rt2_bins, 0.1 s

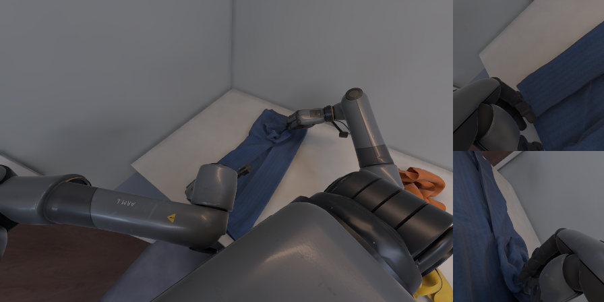R 401 -563 860, 45 9 -89, 48 81 33, 0, tips 15 48 120, 24 54 124, 6 57 125, -13 50 121. L 282 -87 883, -24 -7 -97, -93 -28 25, 26, tips 17 -25 124, 25 -68 125, 6 -68 124, -15 -69 121. Base. Head -31 52. Camera 114 -40 1350, 53 -32 -78, -52 -85 0

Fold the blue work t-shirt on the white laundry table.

0 137 135 137 129 133 125 254 128 128 128 128 128 128 128 128 128 128 128 128 128 128 128 128 128 128 184 128 128 128 128 128 128 128 128 128 128 128 128 128 128 128 128 128
